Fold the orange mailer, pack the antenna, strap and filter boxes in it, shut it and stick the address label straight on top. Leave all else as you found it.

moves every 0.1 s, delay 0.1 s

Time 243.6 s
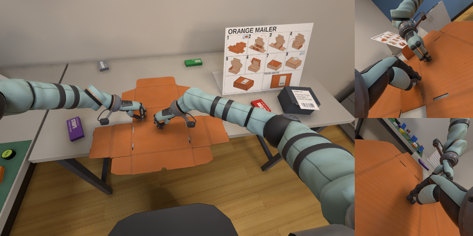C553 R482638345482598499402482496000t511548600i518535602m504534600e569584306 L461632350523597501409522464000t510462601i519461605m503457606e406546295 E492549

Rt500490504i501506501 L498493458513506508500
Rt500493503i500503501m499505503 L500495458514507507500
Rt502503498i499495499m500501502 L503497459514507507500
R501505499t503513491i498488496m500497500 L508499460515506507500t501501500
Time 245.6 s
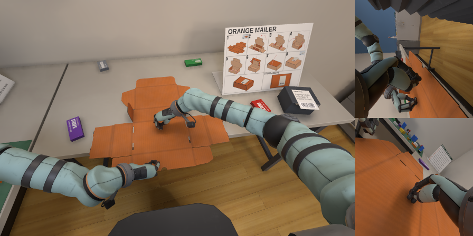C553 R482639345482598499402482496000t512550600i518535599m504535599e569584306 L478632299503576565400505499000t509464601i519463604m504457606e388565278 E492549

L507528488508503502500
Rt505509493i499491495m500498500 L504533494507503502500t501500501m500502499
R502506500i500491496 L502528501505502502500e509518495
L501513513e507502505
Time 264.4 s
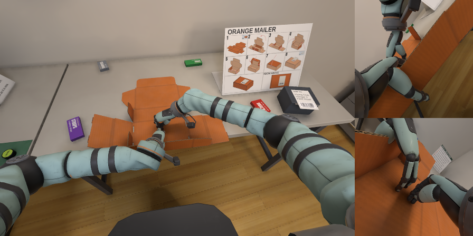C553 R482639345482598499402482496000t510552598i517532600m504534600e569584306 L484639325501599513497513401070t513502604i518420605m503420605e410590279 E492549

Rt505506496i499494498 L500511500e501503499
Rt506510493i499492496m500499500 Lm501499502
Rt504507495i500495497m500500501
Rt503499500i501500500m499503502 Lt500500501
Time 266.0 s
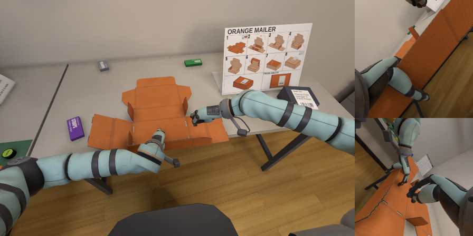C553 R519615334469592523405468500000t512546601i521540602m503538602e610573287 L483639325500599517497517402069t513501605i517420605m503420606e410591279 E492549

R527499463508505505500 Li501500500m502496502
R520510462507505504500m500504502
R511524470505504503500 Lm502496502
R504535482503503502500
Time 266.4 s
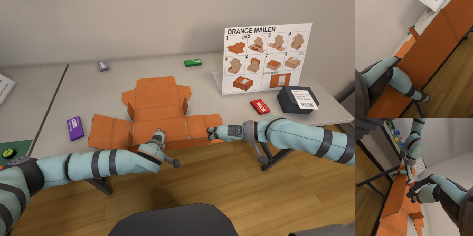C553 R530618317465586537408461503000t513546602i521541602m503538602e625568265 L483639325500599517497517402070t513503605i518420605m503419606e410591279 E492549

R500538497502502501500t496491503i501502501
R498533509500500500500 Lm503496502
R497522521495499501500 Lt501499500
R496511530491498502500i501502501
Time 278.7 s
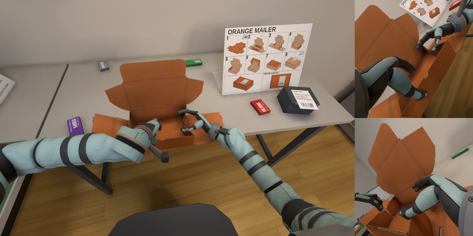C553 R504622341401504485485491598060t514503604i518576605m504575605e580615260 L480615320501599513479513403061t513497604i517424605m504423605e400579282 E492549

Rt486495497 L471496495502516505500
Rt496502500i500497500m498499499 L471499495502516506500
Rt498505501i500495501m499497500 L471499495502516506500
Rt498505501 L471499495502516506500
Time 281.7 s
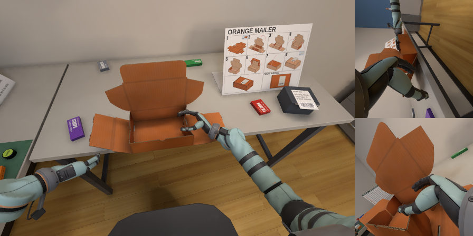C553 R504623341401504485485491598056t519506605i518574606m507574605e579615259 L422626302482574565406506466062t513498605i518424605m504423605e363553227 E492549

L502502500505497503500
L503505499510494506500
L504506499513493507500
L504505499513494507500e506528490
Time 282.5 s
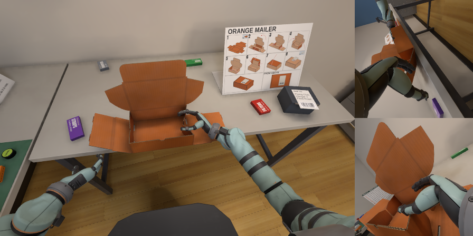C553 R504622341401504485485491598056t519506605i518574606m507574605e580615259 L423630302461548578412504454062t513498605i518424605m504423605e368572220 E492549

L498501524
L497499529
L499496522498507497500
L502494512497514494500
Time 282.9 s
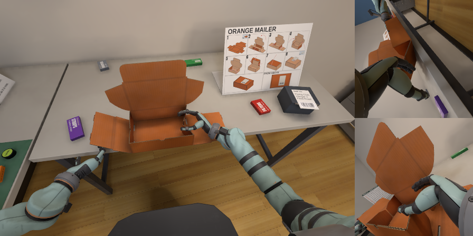C553 R504622341401504485485491598056t519506605i518574606m507574605e580615259 L422630311460545580412504453062t513498605i518424605m504423605e369576224 E492549

L503492507496516493500
L503492507496516492500
L504492507496517491500
L504493507495517492500
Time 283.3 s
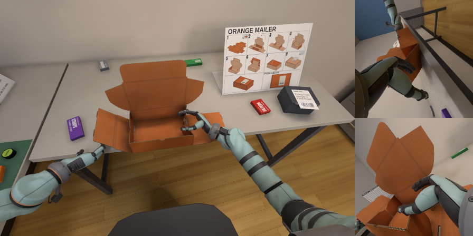C553 R504622341401504485485491598056t519506605i518574606m507574605e580615259 L424627315486553584404513475062t513498605i518424605m504423605e367570225 E492549

L502495506495516493500e520540477
L502494507495515493500m499501501e519535490
L505493508494515492500e510518507
L508492509493515490500
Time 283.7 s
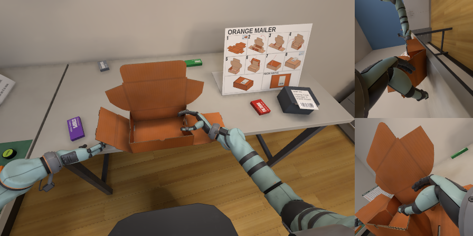C553 R504623341401504485485491598056t519506605i518574606m507574605e579615260 L425625317512559580403523497062t513498605i518424605m503424606e373583217 E492549

L510491510491513490500
L512492510489511490500m500499499
L513492510488510490500
L514491511488510490500
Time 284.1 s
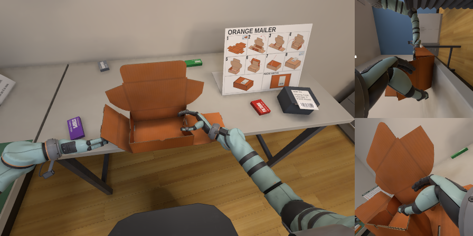C553 R504623341401504485485491598056t519506605i518574606m507574605e579615259 L431622321538566565409540512062t513498605i518424605m503424605e374585230 E492549

L515492511487510490500m501499500
L516493511487508490500
L518493512486506491500
L521493513485505492500
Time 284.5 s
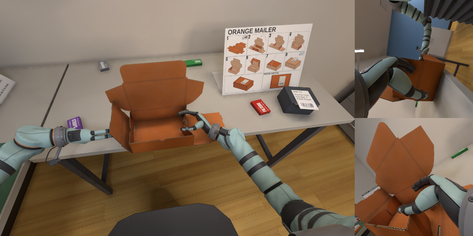C553 R504623341401504485485491598056t519506605i518574606m507574605e579615259 L437619324554569548417554514062t513498605i518424605m504424605e376585240 E492549

L524493513484504493500
L524495513484503493500m499499500
L524498514484502494500i500499500
L524501515485500497500i500497500
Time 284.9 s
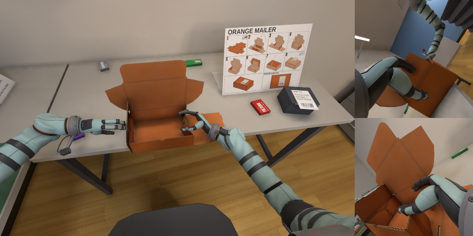C553 R504623341401504485485491598056t519505605i518574606m507574605e579615259 L447617329564571527425566504061t513498605i518426606m504423605e381586252 E492549

L524506515485499501500m500501500
L523510514486499504500i499496500
L519512511490499510500
L515513508494499513500
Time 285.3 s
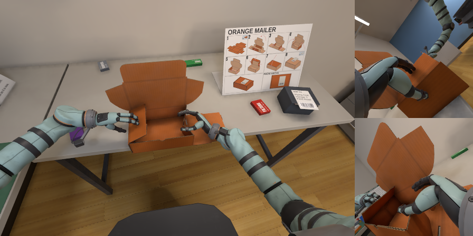C553 R504623341401504485485491598057t519505605i518574606m507575605e579615259 L456620334563577511424564490062t513498605i518423606m504424605e387586262 E492549

L508508505497499509500i500501500
L503502502499500504500
Li500499500
Lt500495500i500502500m500502500
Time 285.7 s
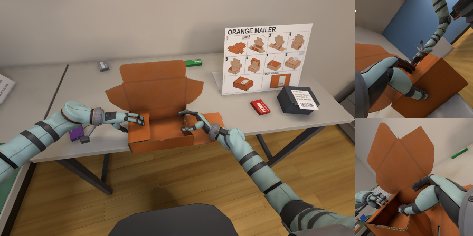C553 R504623341401504485485491598057t519505605i518574606m507575605e579615259 L458623335554584508417555487063t513498605i517423606m503423605e388584267 E492549

L501501501499499501500t500493500i500503500m500503500
L502501501499499505500
R501506501 L504501501499499509500t500494500i500504500m500504500
R502506501 L505501501498498511500t501494500m500505500
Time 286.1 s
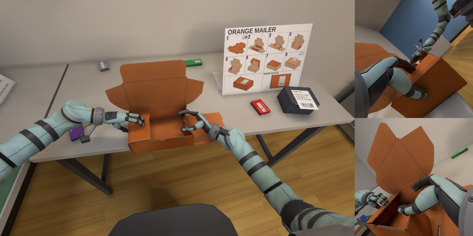C553 R504623341401504485485491598057t519505605i518574606m507575605e579615259 L459624335550586508415551486059t512496605i517424605m504424605e388583267 E492549

R502505501 L506502500497498512500t501493500i500504500
R503504501 L506504500497499514500t501492500
R503504501 L505507500497500515500m500502500
R503503501 L504509500497500515500t502492500m500502500
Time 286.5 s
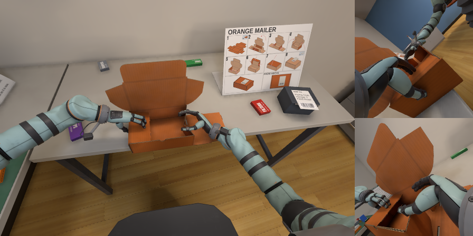C553 R505623341401504485485491598057t518505605i518574606m507574606e580615259 L460625335532594506407533483054t512494604i517428605m504428605e387576271 E492549

R504503501 L504510499497500515500
R503502501 L503509499497500513500
R503502500 L502509498498500511500i500501500
L501509498498500509500t501492500i500505500m500504500
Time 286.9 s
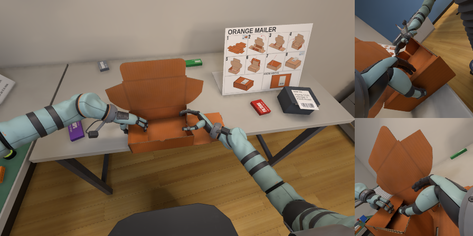C553 R505622341401504485485491598057t516505605i518574606m507574606e580615259 L459629334513599502403513482051t513492604i517428605m504429605e388570276 E492549

L500508498498500507500t501491500i500506500m500505500
R501502500 L500507498499500505500t501490499i500506500m500505500
L500505498500501503500t501489499i500506500m500505500
L500503499t501487498i500506499m500505500
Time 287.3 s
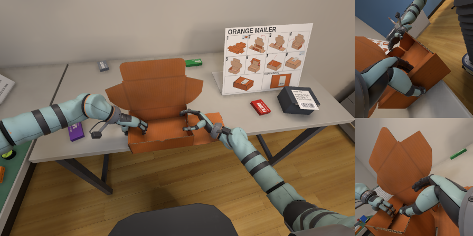C553 R506622341401503485485491598057t515505605i518574606m506574605e581615258 L459633333503600501402503481041t513487604i517434605m504433605e389568278 E492549

L501501499499500501500t501486498i500507499m500506500
Lt501485498i500507499m500506500
Lt501484497i500507499m500506499
Lt501484497i500507499m500506499
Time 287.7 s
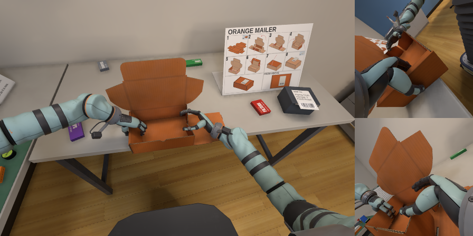C553 R506622341401503485485491598057t515505605i518574606m506575605e581615258 L458633333502600500402502482030t513482604i517439605m504439605e390567279 E492549

L502500500t500490498i500504499
Lt500494499i500502500m500502500
hold
L501500499t500486496i500506499m500504499
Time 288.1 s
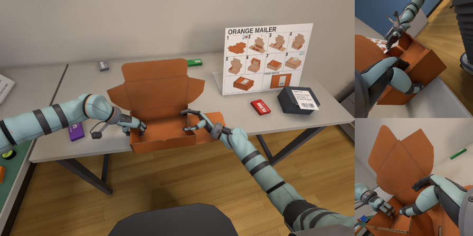C553 R506622341401503485485491598058t515504605i518574606m506575605e581615258 L458633333502600500402502482024t513479604i517442605m504442605e390568279 E492549

L500502499t501481494i500509497m500506498
L499502499501500497500t501479494i500511497m500507498
Rt498500500 L498500499501500493500t501482494i500510497m500507498
Rt498502500i500499500m498499500 L496498499502500489500t501485495i500509498
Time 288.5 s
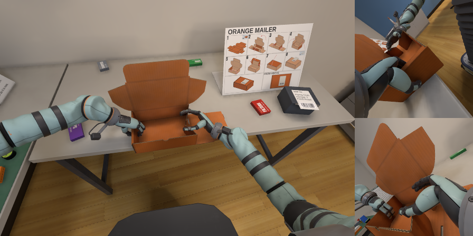C553 R506622341401503485485492599059t515504605i518574606m505576605e581615258 L457634333505600501402505482008t513469601i517449603m504448603e389568278 E492549

Rt497504500m498498500 L495498499503500487500t501486495i500509497m500505499
Ri500498500 L495498498502500488500i500511496m500506498
Ri500499500 L495497498502500490500t501486494i499514495m500509497
Rt497500500m498499500 L496497499502500492500t502484493i499515494m500510496
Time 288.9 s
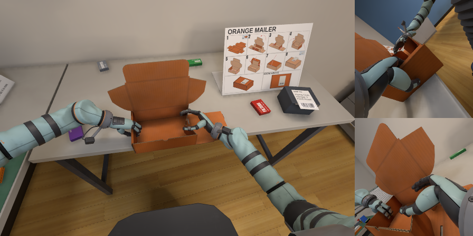C553 R506622341401503485485492599055t515507605i518573606m505575605e581615258 L456634332522598504404522482004t513465601i518449604m503448604e386574272 E492549

Ri500501500m498500500 L497498500501500494500t502483493i499516494m501510496
Rt498498500 Lt502482492m501510496
Rt498497500 Li500514494
Ri500501500 L501498499500500501500
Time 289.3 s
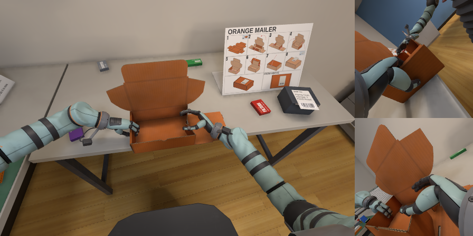C553 R506622341401503485485492599055t515507605i518574606m505574605e581615258 L455634332528596505406528482004t513467602i517451604m504450604e386577269 E492549

L501499499500500504500
R500503499m498501500 L501500499499500506500
L502501499499500506500
L502501499499500504500
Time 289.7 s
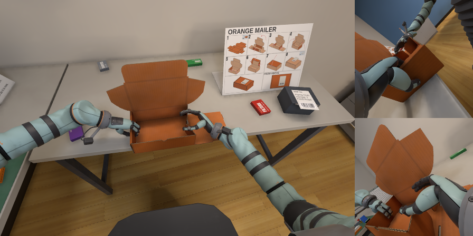C553 R506622341401503485485491599056t516506605i518574606m505575605e581615258 L455634333521598504404521482004t513467602i517451604m504450604e386575271 E492549

Rt497500500i500499500m498500500 L501501499
Rt497501500 Lt502482492m500510495
Rm498499500
Lt502484493i500511496
L501505499500500499500t501489496i500508497m501508496
Rt497499499m498500500 L501509499t501492497i500506498m501507496
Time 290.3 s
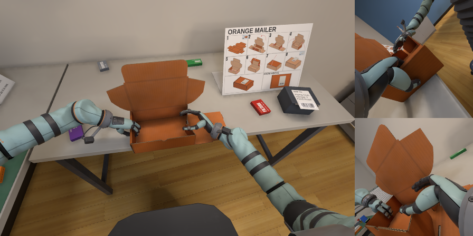C553 R506622341401503485485491599055t516507605i518574606m506575605e581615258 L455634333518598503403519482004t513467602i517451604m503450604e386573272 E492549

Rt497498499i500501500 L501512499t500495499i500504499m501506497
L501514499t500496499
Rm498500500 L500511500500500499500t501497499i500503499m500505498
Rt497497500 L500509499t501496499i500501500m500503499
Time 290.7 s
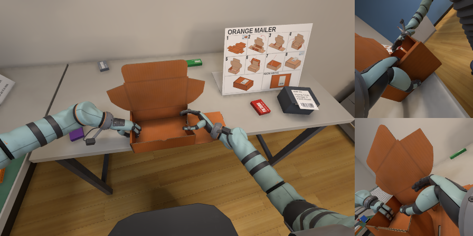C553 R506622341401503485485492599055t516507605i518574606m506575605e580615259 L455637333520598503404520482005t512469603i518451604m504451603e387576272 E492549

L500511499t501494498i500502499m500501500
L499512499m500501501
Rm498500500 L499512499t501494499
L499513499t501495499i500501500m500501500
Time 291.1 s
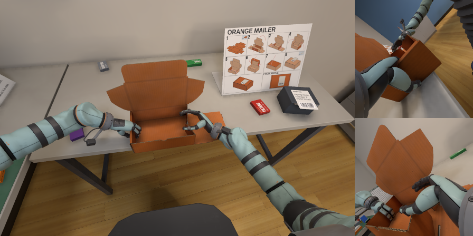C553 R506622342401503485485492599056t516507605i518574606m506575605e580615259 L455637334520598504404521482006t512469603i518451604m503450604e387576273 E492549

hold
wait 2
L500509499t501492498i499503499
L500505499t502484493i499509496m500505498
L500501499t504477489i499513494m500508497
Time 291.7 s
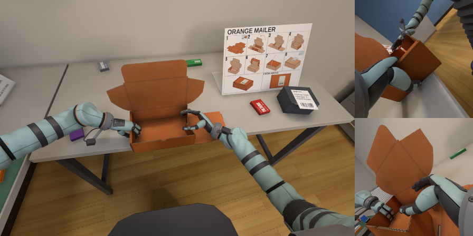C553 R506622342401503485485492599056t516507605i518574606m506575605e580615259 L455637333520598504404520482006t512469603i517451604m503450604e387576273 E492549

L500499499
Ri500501500 L500499500t504477489i500514494m501509496
Li500515494
Lt504476489m501509496
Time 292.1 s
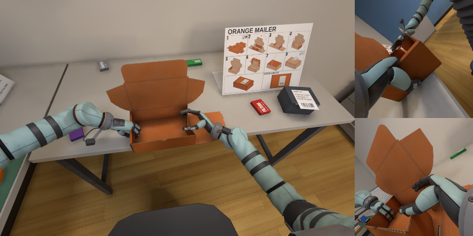C553 R506622341401503485485492599057t516506605i518575606m506575605e581615258 L455637333520598503404520482004t513468603i519452604m504451605e387575272 E492549

L500499499
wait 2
L500503499t502481491i497511495m500508496
L500507499t502485493i497509496m500506497
L500510499t502487495i498507497m500505498
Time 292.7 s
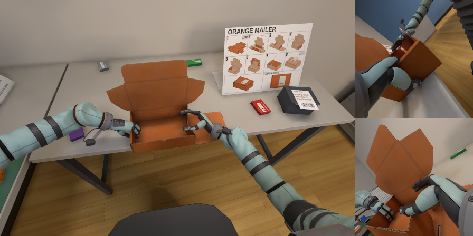C553 R506622341401503485485492599057t516506605i518575606m506575605e581615258 L455637333520598504404520482004t513468603i518452604m504451605e387575272 E492549

L500513499t502489496i500506498m500504498
L500515499t501490497i500505499m500504499
L500516499t501491497i500504499m500503499
Lt501492498
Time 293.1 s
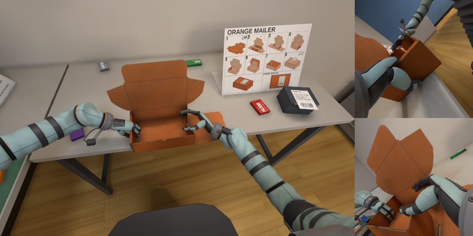C553 R506622342401503485485491598057t516506605i518575606m505576605e580615260 L455637334520598504404521482005t512469603i518452605m503451605e387576273 E492549

L499516499i500503499
Lt501492498
Lt501493498
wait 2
L499510499t502486495i499507497m500505498
L499505499t503477489i499513494m501508496
L500501499t504475488i499515493m501509496
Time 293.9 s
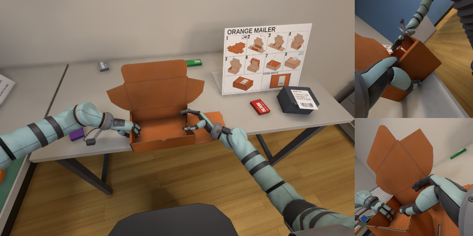C553 R506622342401503485485492598057t516506605i518575606m505576605e580615259 L455637333520598504404520482005t512469604i518452604m503451605e387576273 E492549

L500499499t504475488i499515493m501510496
L500499499
Rt497500500i500499500 L500499499
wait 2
L500503499t503480491i499512495m499508496
L500507499t503484493i499509496m499507496
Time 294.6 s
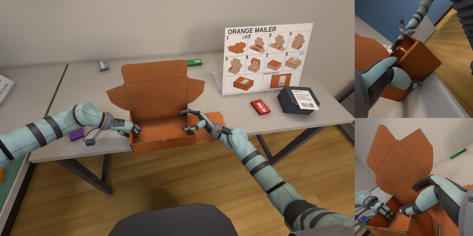C553 R506622341401503485485492599057t516505605i518574606m506575605e581615258 L455637333520598503404520482004t512468603i518452604m504451605e387575272 E492549

L500510499t502486495i500508497m500506497
L500513499t502488496i500506498m501505498
Rt497500500i500499500m498499500 L500515499t502489496i500505498m501504498
Rt497501500 L499516499t502490497
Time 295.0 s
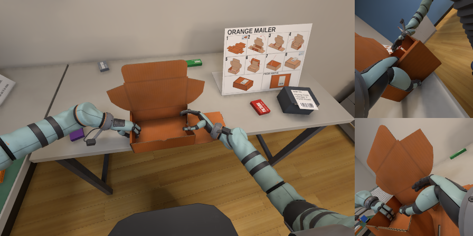C553 R506622342401503485485492599056t516506605i518574606m505576605e580615259 L455637334520598504404521482005t512469604i518452604m504452605e387576273 E492549

Lt501491497i500504499m500503499
hold
Rt497499499 Lt501492497
Rt497498499i500501500 Li500504499
Rt497497499 Lt501492498
Rm498500500 Li500503499
Lt501493498m500503499
Rt497497500 L499516499t501495498i500501499m500502499
